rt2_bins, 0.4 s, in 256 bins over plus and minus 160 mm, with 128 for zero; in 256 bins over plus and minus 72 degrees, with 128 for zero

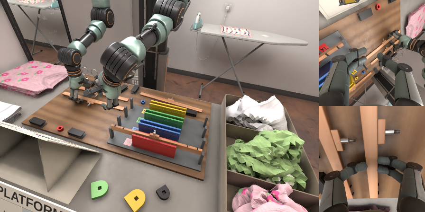R 399 -215 834, -1 1 -100, 100 0 -1, 19, tips 0 -18 128, 12 18 130, -12 18 129. L 549 27 1015, -27 -49 -83, -40 -73 56, 23, tips 0 21 145, 12 -20 147, -12 -20 146. Base. Camera 955 336 1397, -74 -18 -64, -29 96 6

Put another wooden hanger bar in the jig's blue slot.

0 132 132 172 130 127 132 248 128 128 128 128 128 128 128 128 128 125 134 142 117 134 145 207 128 128 128 128 128 128 128 128 128 128 128 128
